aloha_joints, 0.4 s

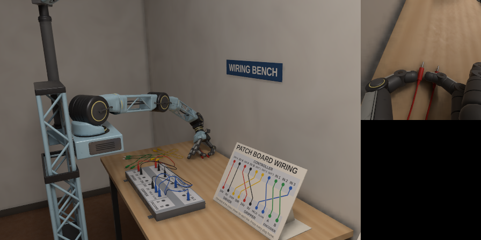R joints -32 91 -1 30 -32 87 -146, 821 297 9, -6 -67 -74, -99 -8 15, 15, tips 0 -20 157, 30 123 159, 0 18 160, -30 125 157. Torso joints 635. Base. Camera -148 -1488 765, 39 89 -24, 91 -41 -5
[-0.556, 1.597, -0.009, 0.522, -0.557, 1.522, -2.551, 0.10, 0.000, -0.020, 0.157, 0.030, 0.123, 0.159, 0.000, 0.018, 0.160, -0.030, 0.125, 0.157, 0.635, 0.000, 0.000, 0.000]

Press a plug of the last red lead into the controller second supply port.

[-0.557, 1.593, -0.009, 0.529, -0.556, 1.520, -2.551, 0.10, 0.000, -0.020, 0.158, 0.030, 0.125, 0.156, 0.000, 0.018, 0.160, -0.030, 0.124, 0.157, 0.635, 0.000, 0.000, 0.000]
